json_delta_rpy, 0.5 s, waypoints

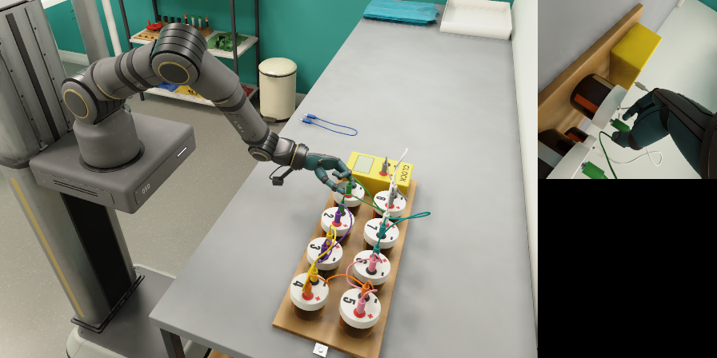R 600 144 95, 83 -48 -30, 50 87 1, 13, tips 13 21 104, 13 58 106, 6 36 59. Base. Camera 723 -615 730, -30 71 -63, 92 38 -1

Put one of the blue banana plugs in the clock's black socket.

{"arm": {"position": {"x": -103.0, "y": 57.8, "z": 87.9}, "rotation": {"roll": 0.1, "pitch": 0.0, "yaw": 0.0}, "thumb": {"thumb_x": 0.2, "thumb_y": -0.1, "thumb_z": 0.0}, "index": {"index_x": 0.0, "index_y": -1.1, "index_z": -0.3}, "middle": {"middle_x": 0.0, "middle_y": 0.0, "middle_z": 3.4}}, "base": {"forward": -0.1, "left": 0.1, "turn_left": 0.0}}
